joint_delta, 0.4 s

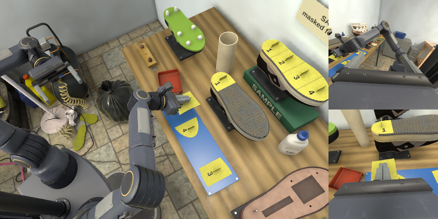R joints 3 44 41 91 77 -67 94, 640 -113 139, 76 -27 -60, -33 -94 1, 1. L joints -54 -9 -60 105 53 93 85, 319 138 347, -8 -99 -13, -99 7 11, 110. Torso joints 516. Camera 323 -452 941, 24 41 -88, 70 -70 -13

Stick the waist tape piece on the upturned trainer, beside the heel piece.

R551431526436583533353499 L500501499499501501500500
